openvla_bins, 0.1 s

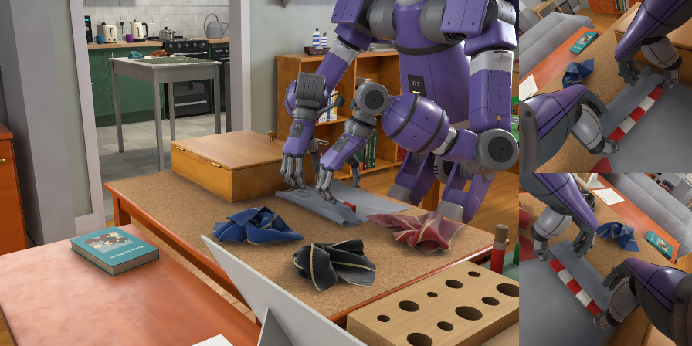R 123 7 1301, 25 86 45, -59 50 -63, 56, tips 15 12 124, 21 82 125, 4 82 125, -13 83 122. L 192 37 1203, 25 85 45, 91 -37 19, 55, tips 15 -12 124, 21 -82 125, 4 -82 125, -13 -82 122. Base. Camera 1239, -1 -95 -30

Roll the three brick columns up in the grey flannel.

127 128 128 125 129 132 86 128 130 128 128 127 128 128 126 128 128 126 128 126 129 128 124 127 131 86 128 126 128 128 130 128 128 129 128 128 130 128 128 128 128
